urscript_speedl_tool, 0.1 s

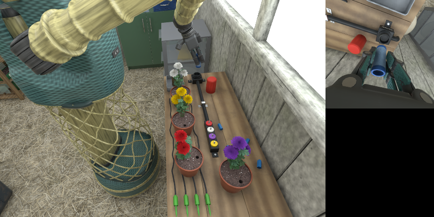R 151 504 878, 38 93 1, -2 -1 100, 29. Camera 657, -6 70 71, 100 9 0

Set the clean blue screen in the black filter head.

speedl(in_tool([0.024, 0.000, 0.045, 0.00, 0.00, 0.00]), a=5)
rq_move(204)
